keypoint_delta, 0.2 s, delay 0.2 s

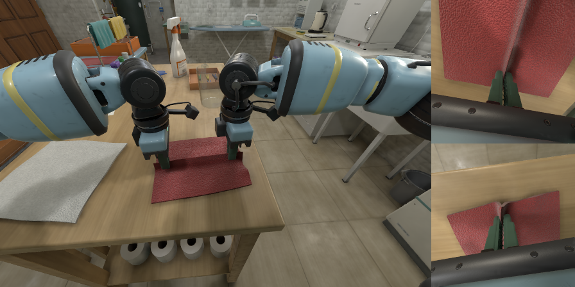R 43 319 311, -1 100 -1, 19 0 -98, 4. L -131 319 279, -1 100 0, 19 0 -98, 4. Base. Head -9 42. Camera 339, 0 67 74, 100 0 0

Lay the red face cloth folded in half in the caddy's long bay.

R500462499501500497499500506 L501461500498500506500500497 B500500500
